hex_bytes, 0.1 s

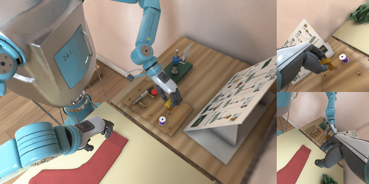R -155 531 231, 0 100 0, 65 0 76, 41, tips 15 19 124, 24 74 126, 6 75 125. L 84 643 431, 19 97 -16, -73 25 64, 17, tips 14 -30 124, 24 -61 126, 6 -62 125. Base. Camera 1507, -5 79 60, 100 7 0

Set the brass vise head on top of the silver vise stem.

80080080080080080093580080080080080080080080080075588073A7F68067FEF9F800800800800800800800800800800800800
